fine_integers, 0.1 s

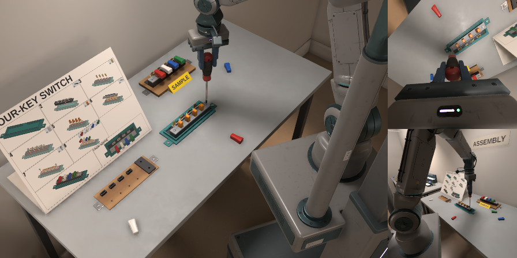R 433 262 212, 0 0 -100, 1 100 0, 31. Base. Camera -538 646 1076, 63 -22 -75, -33 -95 1
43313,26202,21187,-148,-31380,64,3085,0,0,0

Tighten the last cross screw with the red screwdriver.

43281,26125,21175,8114,-30325,78,2162,3,2,1
